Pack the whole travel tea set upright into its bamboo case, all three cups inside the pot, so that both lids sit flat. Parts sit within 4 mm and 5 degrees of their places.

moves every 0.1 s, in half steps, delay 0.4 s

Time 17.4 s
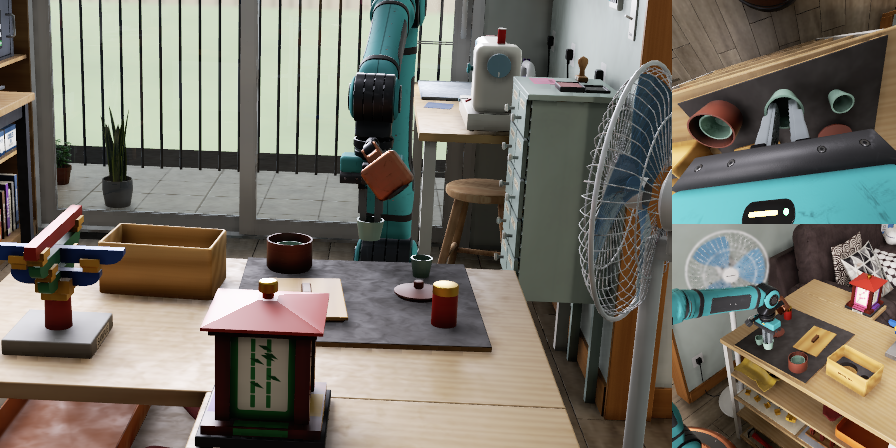C516 R520634723500600499600500490014

R391500489
R401510490
R423522491
R450526495500498500500
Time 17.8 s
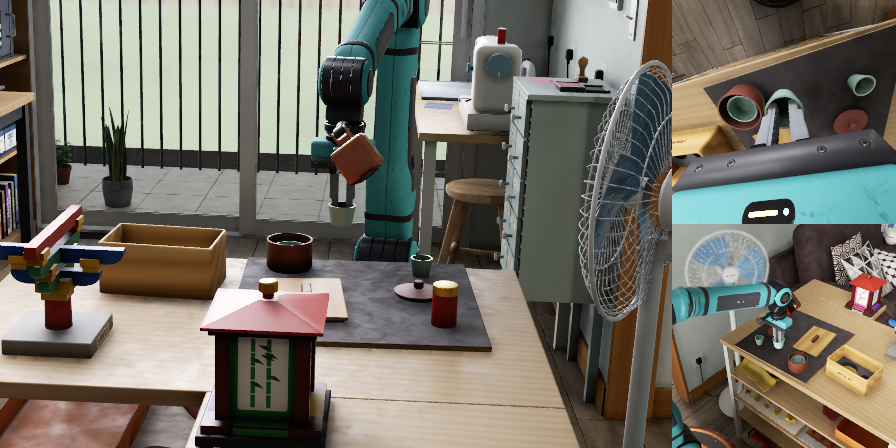C516 R505628722500600499600500491014

R474524498
R490516501
R496508500500500502500
R500504502
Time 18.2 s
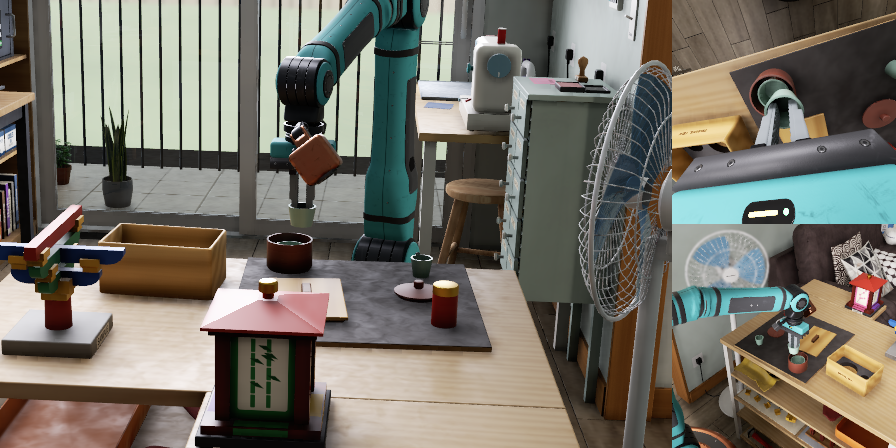C516 R488629719500600499600500493014

hold
hold
hold
R500508502
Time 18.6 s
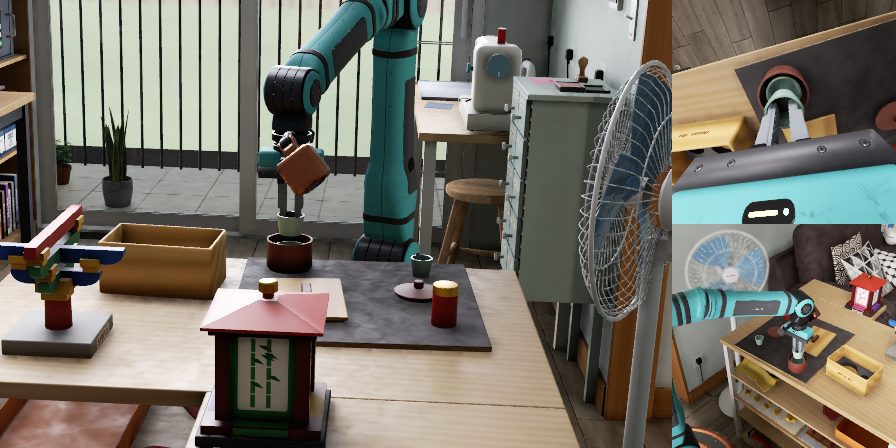C516 R485633719500600499600500494014

R500520502
R500542502
R500556502
R502556502
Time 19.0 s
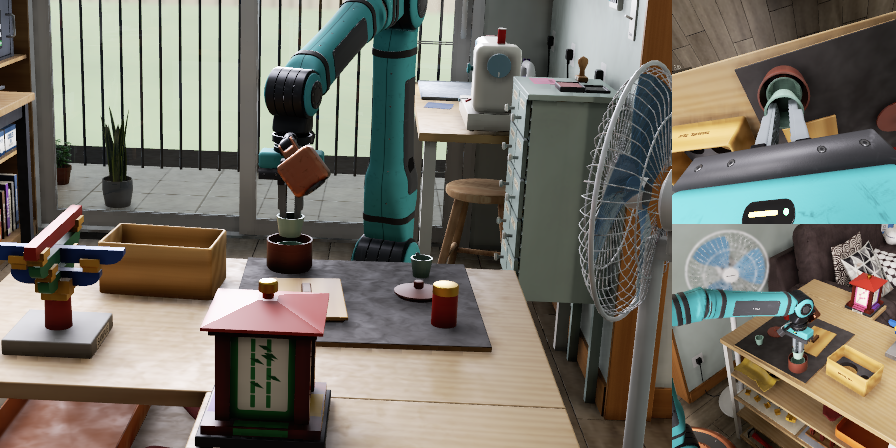C516 R485633719500600500600500494014

R502546502
R502530500
R500518500
R500508502
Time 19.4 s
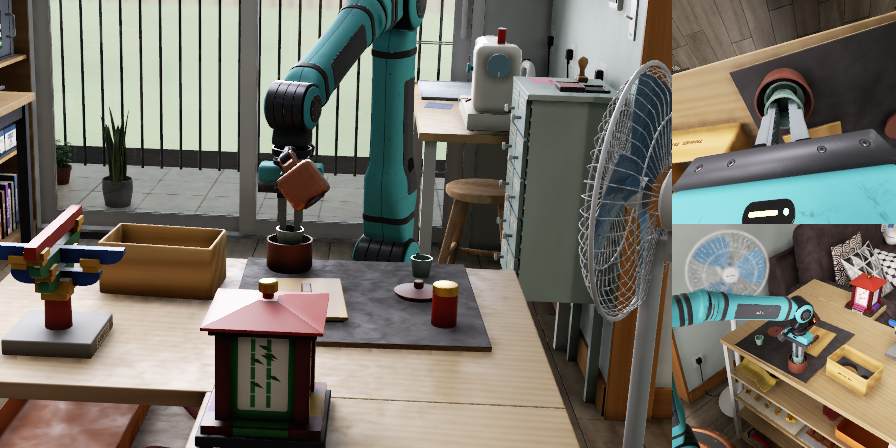C516 R485640719500600500600500493014

R500502502
hold
R500498502500500500497
hold
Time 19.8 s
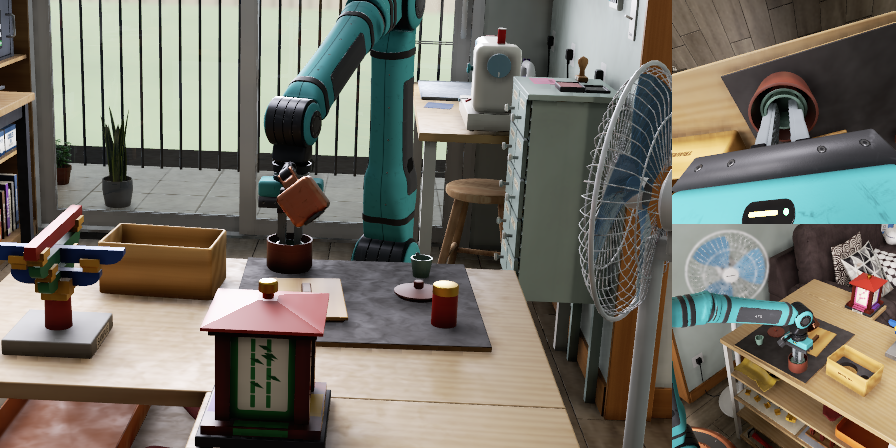C516 R485646719500600500600500493014

hold
hold
hold
hold
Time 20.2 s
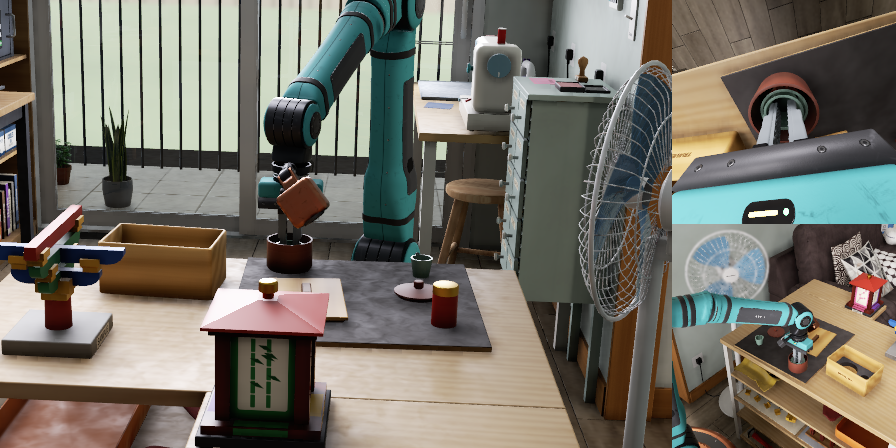C516 R485646719500600500600500493011

R502486500
R502470500
R504450502
R508438501500500500540
R524440498500498500540
R544450495500498500534
R572462494500496500500
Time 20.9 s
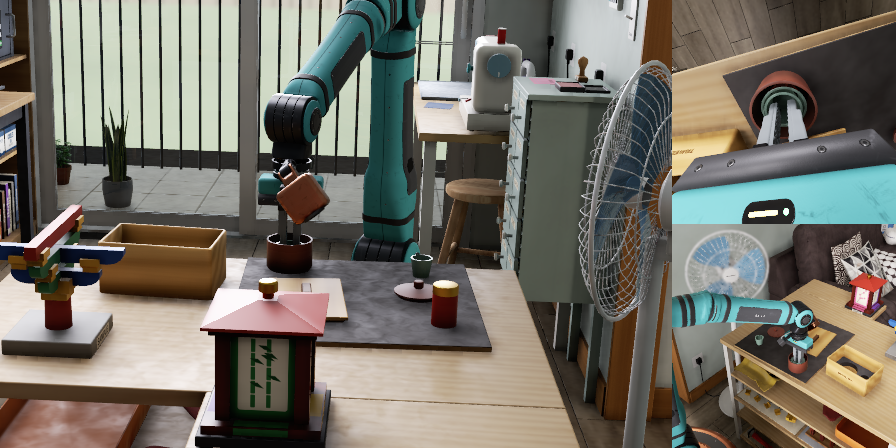C516 R485644719500600500600500493011

R596470490500496500500
R618478488500494500500
R631486486500494500500
R637494484500492500500
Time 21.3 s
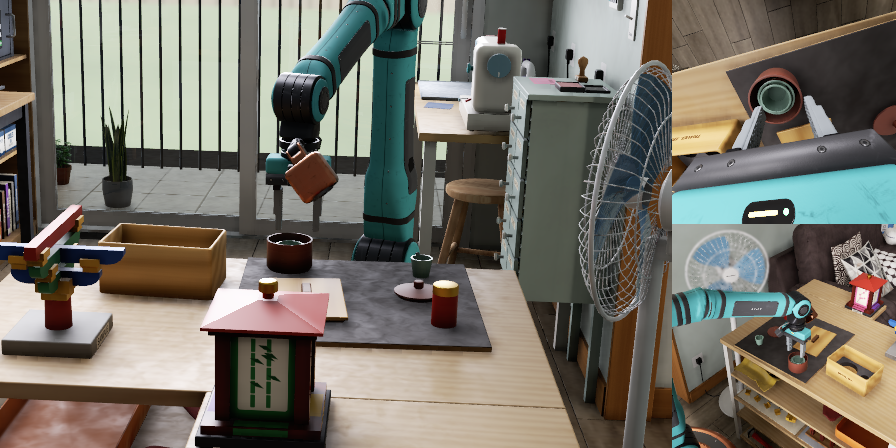C516 R488635719500600500600500494055

R640498486500492498500
R636506485500492498500
R630512487500494498500
R614520488498494498500
